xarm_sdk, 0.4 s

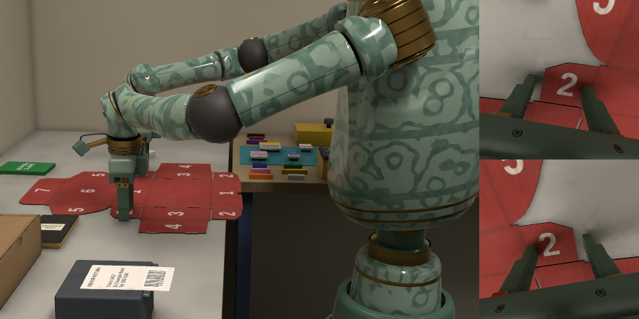R 592 -228 815, -1 6 -100, 13 -99 -6, 60. L 554 78 815, 1 -7 -100, 13 -99 7, 60. Base. Camera 206 1373 1260, 9 -96 -25, -99 -10 2
right.set_servo_cartesian([592.5, -227.6, 814.6, -176.3, 0.0, 7.3])
right.set_gripper_position(465)
left.set_servo_cartesian([554.0, 78.3, 814.7, 176.1, -0.1, 7.3])
left.set_gripper_position(466)
base.move(0.0, 0.0, 0.0)

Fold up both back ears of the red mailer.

right.set_servo_cartesian([591.2, -219.8, 811.9, -176.1, 0.2, 7.3])
left.set_servo_cartesian([555.2, 70.4, 812.0, 175.9, 0.1, 7.2])
left.set_gripper_position(465)
base.move(0.1, -0.1, 0.0)
